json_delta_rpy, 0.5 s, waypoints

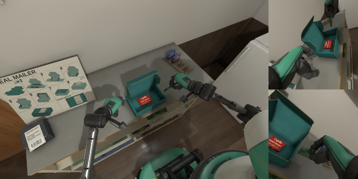R 500 -143 943, 34 0 -94, 94 2 34, 7, tips 15 34 125, 24 55 126, 6 57 125, -10 42 56, -22 41 51. L 508 202 935, 11 -13 -99, -65 74 -17, 47, tips 14 -16 124, 23 -78 126, 6 -78 125, -10 -40 66, -22 -39 60. Base. Camera 222 260 1578, 47 -25 -85, -46 -89 0

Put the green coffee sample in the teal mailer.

{"right": {"position": {"x": 3.5, "y": 119.2, "z": -5.7}, "rotation": {"roll": -0.1, "pitch": -5.6, "yaw": 0.4}, "grip": 0.00, "thumb": {"thumb_x": 2.1, "thumb_y": 13.5, "thumb_z": -4.0}, "index": {"index_x": -1.2, "index_y": -7.9, "index_z": -2.1}, "middle": {"middle_x": -0.2, "middle_y": -5.5, "middle_z": -2.5}, "ring": {"ring_x": -0.1, "ring_y": 0.1, "ring_z": -0.1}, "little": {"little_x": 0.5, "little_y": -0.4, "little_z": 0.2}}, "left": {"position": {"x": 0.3, "y": 0.2, "z": -0.2}, "thumb": {"thumb_x": 0.6, "thumb_y": 0.3, "thumb_z": 0.6}, "index": {"index_x": 0.4, "index_y": -0.7, "index_z": 0.0}, "middle": {"middle_x": 0.0, "middle_y": 0.6, "middle_z": 0.0}, "ring": {"ring_x": -0.1, "ring_y": -0.2, "ring_z": -0.8}, "little": {"little_x": 0.4, "little_y": -0.3, "little_z": 0.3}}}
